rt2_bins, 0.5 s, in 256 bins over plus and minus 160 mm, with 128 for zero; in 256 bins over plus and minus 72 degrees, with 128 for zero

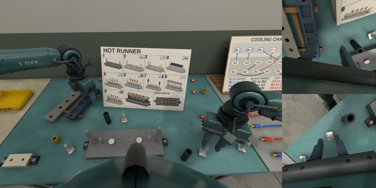R 265 -250 89, -19 8 -98, 42 91 0, 33. L 492 227 104, 0 0 -100, -59 -81 0, 62. Base. Camera 110 -2 506, 70 -2 -71, -3 -100 0

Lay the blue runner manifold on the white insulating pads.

0 128 128 128 128 128 128 180 153 167 96 128 128 151 111 128 128 128
